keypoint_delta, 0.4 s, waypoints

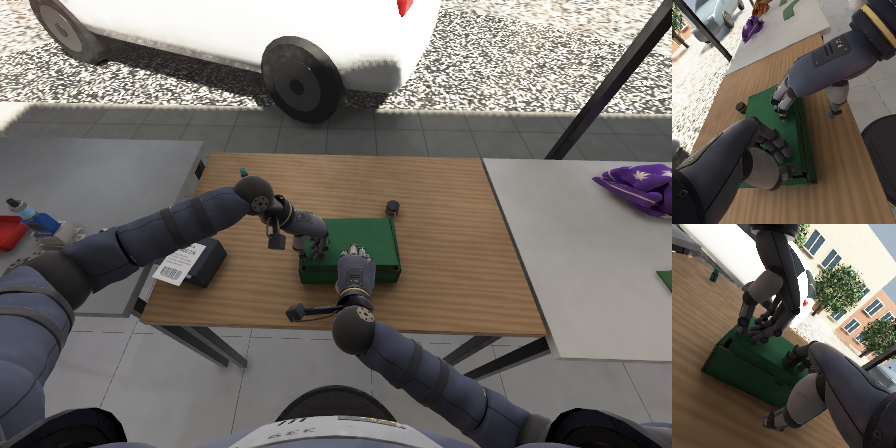R 26 618 300, 2 94 34, 7 -34 94, 81, tips 15 -1 124, 21 94 125, 4 96 125, -13 95 121, -28 95 107. L -58 599 344, -6 99 -16, -93 -11 -34, 8, tips 15 -35 124, 21 -58 124, 4 -58 125, -13 -59 122, -28 -61 109. Base. Head 0 54. Camera 708, 0 81 59, 100 0 0

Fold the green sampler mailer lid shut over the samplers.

R503525512498494488495522464t500500500i500500500m502474500r500500500l500501499 L501528501471493487516502502t500500500i502476505m498478508l500499500 B500500500 E498495
